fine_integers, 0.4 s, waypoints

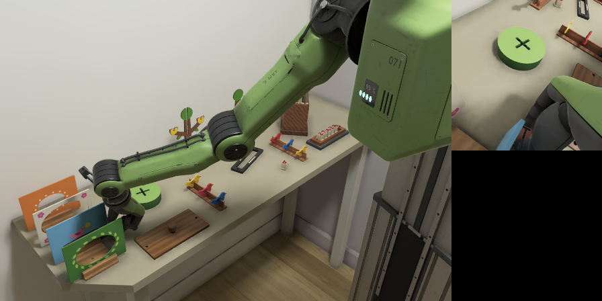R 497 -415 24, 38 -2 -93, -84 -42 -34, 8, tips 15 30 124, 16 61 125, 6 44 67, -10 40 59. Base. Camera 604 466 818, -36 -76 -54, -91 41 2
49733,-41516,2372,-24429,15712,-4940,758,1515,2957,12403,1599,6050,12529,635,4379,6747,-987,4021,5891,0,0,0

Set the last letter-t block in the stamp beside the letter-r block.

49682,-41535,4283,-24512,15729,-4994,0,1703,4361,12001,1806,4670,12031,640,4384,6289,-988,4120,5674,-3,0,1
